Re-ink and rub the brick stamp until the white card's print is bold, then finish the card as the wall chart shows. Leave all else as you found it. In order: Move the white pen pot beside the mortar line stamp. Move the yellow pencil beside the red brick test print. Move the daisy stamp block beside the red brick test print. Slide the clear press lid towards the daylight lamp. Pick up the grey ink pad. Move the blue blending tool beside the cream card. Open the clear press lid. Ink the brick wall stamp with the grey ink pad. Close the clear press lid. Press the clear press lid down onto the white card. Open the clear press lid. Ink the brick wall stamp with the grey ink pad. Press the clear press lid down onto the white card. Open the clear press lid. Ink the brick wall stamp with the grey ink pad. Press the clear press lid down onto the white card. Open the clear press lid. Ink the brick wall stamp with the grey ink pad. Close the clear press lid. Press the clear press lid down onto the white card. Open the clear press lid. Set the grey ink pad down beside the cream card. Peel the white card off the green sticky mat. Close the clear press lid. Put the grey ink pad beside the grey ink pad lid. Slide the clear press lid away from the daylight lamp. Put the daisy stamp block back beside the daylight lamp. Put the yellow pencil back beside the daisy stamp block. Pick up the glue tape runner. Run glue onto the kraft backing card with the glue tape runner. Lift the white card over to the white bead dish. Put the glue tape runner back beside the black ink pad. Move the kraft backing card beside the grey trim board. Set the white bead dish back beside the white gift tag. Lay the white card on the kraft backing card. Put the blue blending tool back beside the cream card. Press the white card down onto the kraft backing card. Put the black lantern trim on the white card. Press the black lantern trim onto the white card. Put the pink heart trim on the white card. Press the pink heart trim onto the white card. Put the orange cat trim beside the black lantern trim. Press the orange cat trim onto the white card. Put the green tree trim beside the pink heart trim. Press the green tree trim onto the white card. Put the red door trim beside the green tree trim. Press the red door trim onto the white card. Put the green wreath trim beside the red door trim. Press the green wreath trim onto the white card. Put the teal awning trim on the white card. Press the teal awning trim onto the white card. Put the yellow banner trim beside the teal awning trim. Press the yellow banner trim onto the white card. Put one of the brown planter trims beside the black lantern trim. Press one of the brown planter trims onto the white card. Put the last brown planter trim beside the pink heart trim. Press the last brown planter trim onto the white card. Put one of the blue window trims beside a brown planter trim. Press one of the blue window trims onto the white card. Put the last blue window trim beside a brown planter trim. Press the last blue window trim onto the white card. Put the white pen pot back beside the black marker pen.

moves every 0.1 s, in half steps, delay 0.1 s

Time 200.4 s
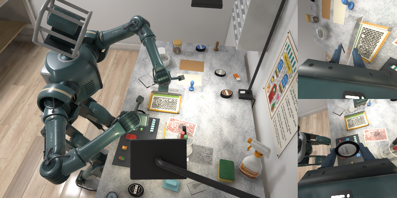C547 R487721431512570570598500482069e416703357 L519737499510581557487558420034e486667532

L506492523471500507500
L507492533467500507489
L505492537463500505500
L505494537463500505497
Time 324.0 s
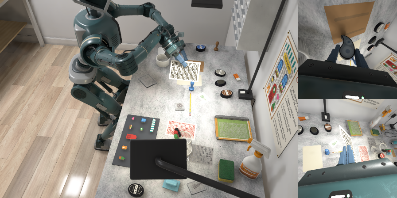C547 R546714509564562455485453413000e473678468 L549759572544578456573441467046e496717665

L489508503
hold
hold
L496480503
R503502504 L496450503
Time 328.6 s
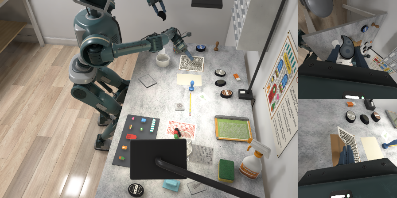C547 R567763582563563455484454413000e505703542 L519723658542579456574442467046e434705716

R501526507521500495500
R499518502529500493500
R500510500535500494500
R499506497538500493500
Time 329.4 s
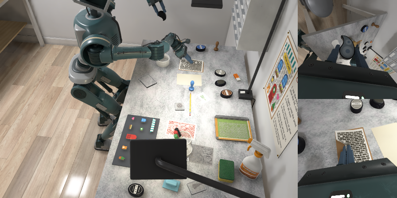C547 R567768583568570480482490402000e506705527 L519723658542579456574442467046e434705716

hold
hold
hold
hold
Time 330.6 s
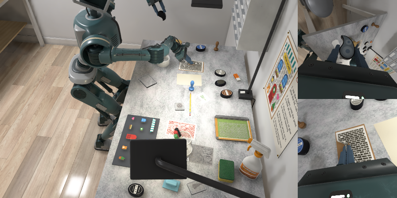C547 R568770583570570490482504402000e506706521 L519723658543579456574442467046e434705716

hold
R500502500496500503500
R500482500494500503500
R502456501
R498432504497500501500
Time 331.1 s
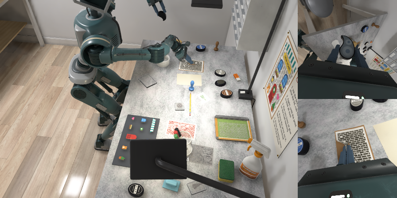C547 R568766583570571488482501402000e506703522 L519724658542579456574442467046e434705716

R486420506497498501500
R467414512500496500500
R440426523500492500500
R416446530500488500500
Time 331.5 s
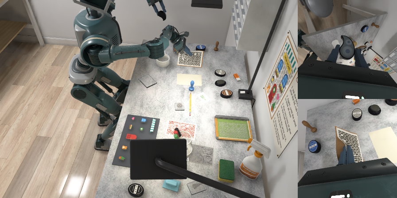C547 R561749585570571490485500401000e505694519 L519723658542579456574442467046e434705716

R404462535500486500500e495466502
R404464535500486500500e494464508
R403464537500486500500
R402466536499486502500
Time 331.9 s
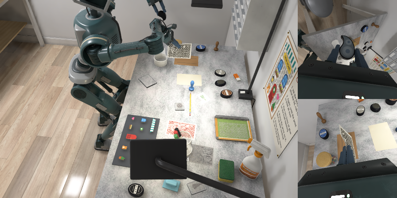C547 R541741592571570497495501400000e504687520 L519724658542579456574442467046e433705716

R407466534499488502500
R415468532500490500500
R434476526500492500500
R455484517500494500500
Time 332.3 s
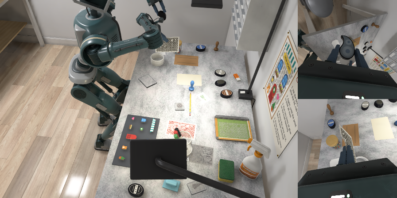C547 R523734599571571502503500400000e503682525 L519723658542579456574442467046e433705716

R477492508499496502500
hold
hold
hold
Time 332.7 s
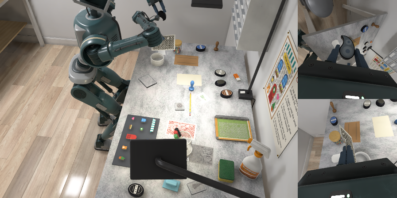C547 R520733600570571503505500400000e503681526 L519723658542579456574442467046e433705716

B500499500
B499497499
B497493497
B495488495
B493484494
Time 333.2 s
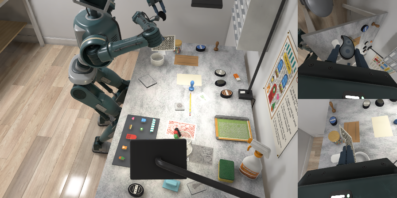C547 R519733597570571503504500400000e501681523 L519724656542579456574442466046e434705713

B492481493
B491478492
B489475491
B488472489
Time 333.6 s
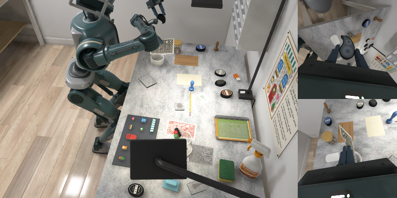C547 R517733586570571501502500400000e496681512 L517724645541579455573442465046e433705704

B487469488
B486467487
B484465487
B484463486
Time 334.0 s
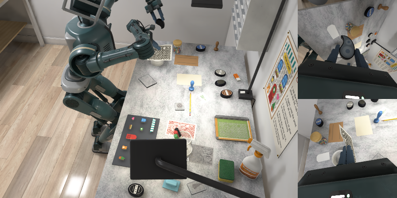C547 R512733569570571499499500400000e488681495 L514724628540579453572442462046e432705689

B484462486
B483461485
B482460485
B483460485
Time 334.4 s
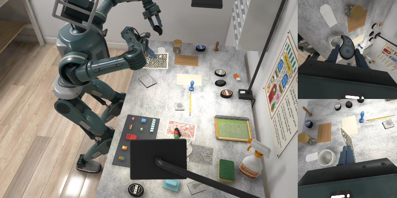C547 R505733548570571496494500400000e478681475 L510724607538579452570442459046e430705671

B483460485
B484461485
B484463486
B484464486
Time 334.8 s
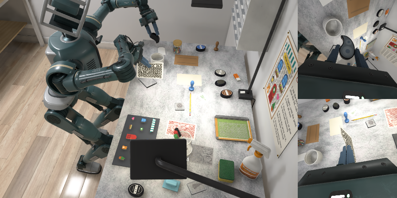C547 R496733527570571493490500401000e467681455 L504723586535579450568442456046e428705654

L500500500 B485466487
B486468488
B487471489
B489473489
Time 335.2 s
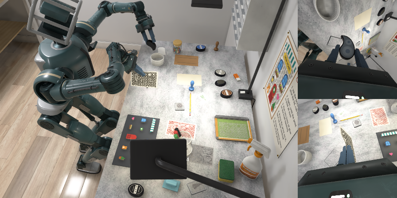C547 R489733510570571490486500401000e457681440 L499723568534579449567442454046e425705639

B490476491
B492480492
B493483494
B494487495
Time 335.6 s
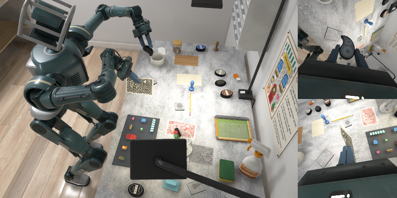C547 R483733498569571489484500401000e450681429 L495723556532579448565442452046e423705630

B496491497
B498495498
hold
hold
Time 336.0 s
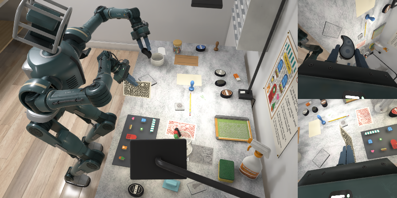C547 R481733494569571488483500401000e448681427 L493723552532579448565442451046e423705627

hold
R499526502
R499552502
R501572503
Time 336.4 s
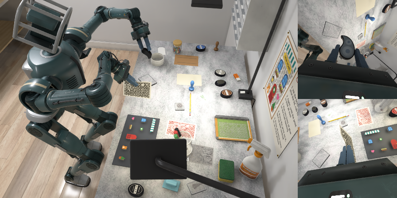C547 R481737495569571488483500401000e449684428 L493723552532579448565442451046e423705627

R501578503
R499568502
R499548502
R499526502
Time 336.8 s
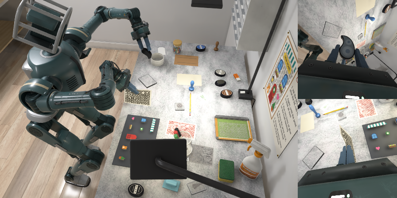C547 R481751495569571488483500402000e451692430 L493723552532579448565442451046e423705627

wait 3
R500500500500500500500
hold
hold
R500472500
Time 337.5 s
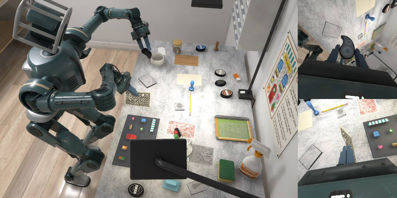C547 R481753495570571488483500401000e452692430 L493723552532579448565442451046e423705627

R499442497 L500500496
R499422486 L503500477504506493500
R496422469 L506502454507512486500
R492430442 L512502427510520481500
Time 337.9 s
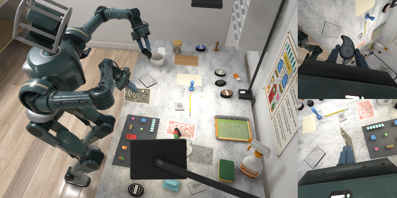C547 R481741493570571488483500401000e449685425 L494724549533579448562441448046e426705626

R487444418 L515502408511524474500
R487452405 L516504397513526471500
R486454402 L515504395515526472500
R486456402 L515504395515528472500
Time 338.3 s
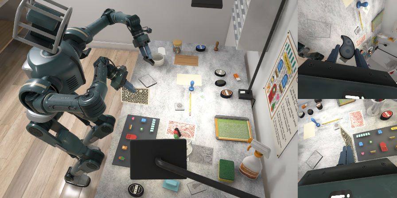C547 R479729476570571488483500401000e439680405 L497725530538577449540437434046e442707617

R486456402 L515504395513528471500e573496435
R486456402 L516502397513528471500
R485454404 L516502397513528471500
R485456404 L516504397513526471500
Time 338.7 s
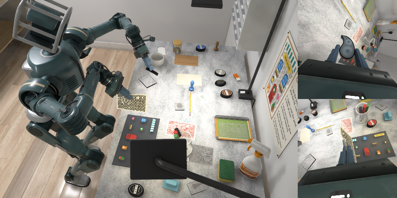C547 R476720455570571488483500401000e423680385 L501725508543575449512440421046e457706602

R486454402 L515502395513526471500
R486456402 L515502395513528471500
R486456402 L515504395513528471500
R488454403 L515504395513526471500
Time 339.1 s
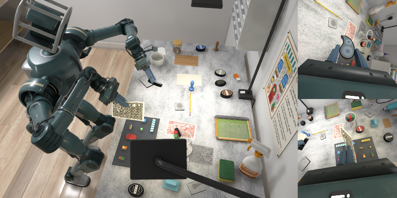C547 R473710435570571488483500401000e403685372 L504726486548570448484448416046e468706584

R487454405 L514502397513526471500
R487458409 L514502397513528471500
R489464419500500500500 L516502397515528472500
R492472439 L517502396515528472500e509474410
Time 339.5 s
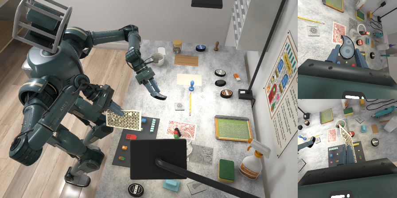C547 R471701415570571488483500401000e388691366 L507727463551566445458463417046e473705565

R495480459e472506497 L515502395513528471500
R497490480 L516502397513526471500
R501496494 L515502399513526471500
L514502405511524474500
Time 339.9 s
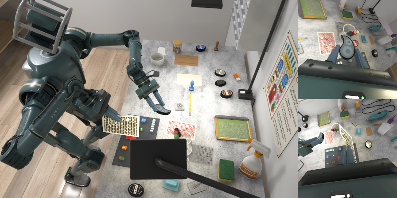C547 R470697408570571488483500401000e384692366 L511728441553561441436483425046e473701545

L512502418509522478500
L510500442507516483500
L506500463504510488500
L505500482501504494500
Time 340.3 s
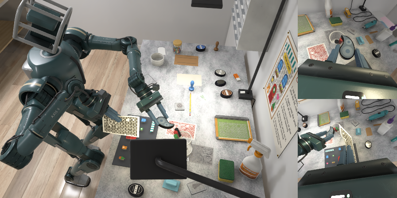C547 R470698407570571488483500401000e384692366 L513728426553558438425498434046e470701533

L503500495501502498500
hold
hold
hold
